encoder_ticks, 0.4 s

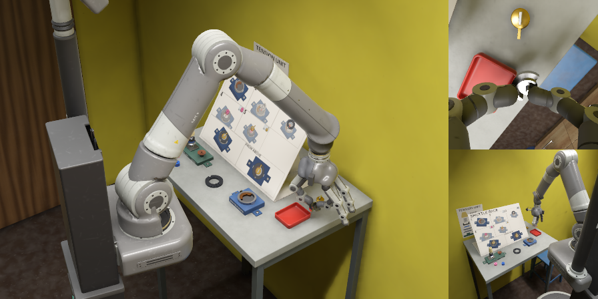R joints -13 28 -13 111 -3 48 28, 566 16 907, 0 0 -100, 69 -72 1, 10, tips 0 -18 158, 30 103 171, 0 15 160, -30 103 171. Torso joints 743. Camera -224 -1346 2263, 28 75 -60, 94 -35 0
1900,2371,1896,3308,2009,2599,2363,10,0,-18,158,30,103,171,0,15,160,-30,103,171,743

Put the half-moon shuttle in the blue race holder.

1995,2272,1999,3409,1930,2583,1938,0,0,-12,155,30,96,175,0,5,155,-30,96,175,743
